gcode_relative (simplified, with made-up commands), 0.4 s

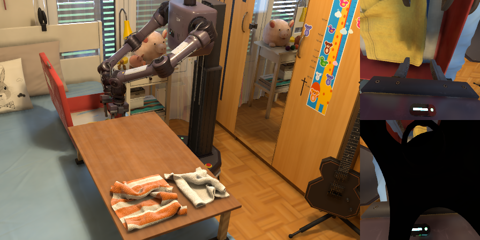R 515 -51 654, 7 37 -93, 100 0 7, 50. L 514 67 658, 7 7 -99, -100 0 -7, 50. Base. Camera 1135 1841 1751, -44 -75 -49, -88 47 6

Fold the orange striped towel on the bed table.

T1 G91 G1 X-2.4 Y-0.5 Z53.4
T2 G91 G1 X-2.6 Y-0.4 Z52.2
